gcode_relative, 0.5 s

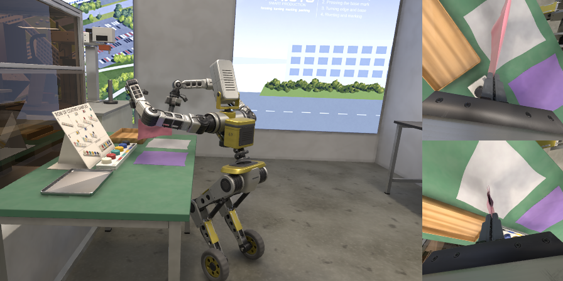R 371 199 181, 0 29 -96, -100 0 0, 2. L 369 406 181, 1 -30 -95, -100 0 -1, 2. Base. Camera -1185 1362 460, 69 -69 -22, -70 -71 5

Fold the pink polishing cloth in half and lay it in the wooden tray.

T1 G91 G1 X0.0 Y0.0 Z0.0 A0.0 B0.0 C0.0 S3.4
T2 G91 G1 X0.0 Y0.0 Z0.0 A0.0 B0.0 C0.0 S3.5
M100 (base) 40.7 6.1 18.2
